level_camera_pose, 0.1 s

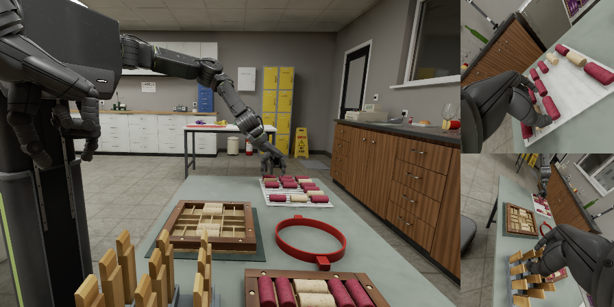R -182 59 254, 0 100 0, 64 0 77, 15, tips 12 20 104, 13 60 105, 5 36 62, -9 34 55, -18 32 50. L 156 239 797, -1 100 -1, -100 -1 1, 36, tips 13 -6 105, 13 -72 105, 6 -36 62, -8 -34 55, -18 -33 50. Base. Camera 301, 0 21 98, 100 -2 0
R455515313500600500564500577015t500500500i500500500m500500500r500500500l500500500 L539560449499600499400499501036t500500500i500500500m500500500r500500500l500500500 B500500500

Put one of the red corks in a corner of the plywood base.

R454515314500600500564500577015l501500499 L539560449500600499400500501035t500501500r500500499
